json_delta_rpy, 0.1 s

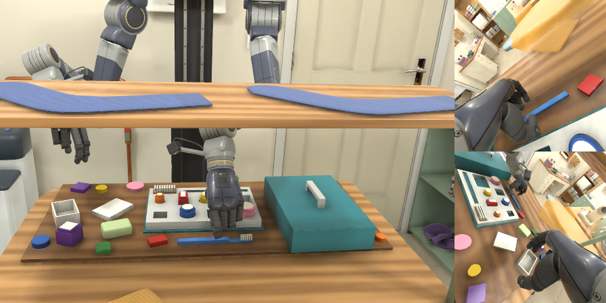R 454 -310 151, 0 0 -100, 82 57 0, 59, tips 15 10 124, 24 84 125, 6 84 125, -10 40 66, -22 39 60. L 647 21 37, 0 0 -100, -100 -4 0, 17, tips 17 -24 106, 17 -69 108, 6 -44 74, -10 -40 66, -21 -39 60. Base. Camera 1468 -67 541, -93 12 -35, 11 99 4

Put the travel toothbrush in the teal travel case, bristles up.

{"left": {"position": {"x": -0.1, "y": 0.0, "z": -10.0}, "grip": 0.10}}
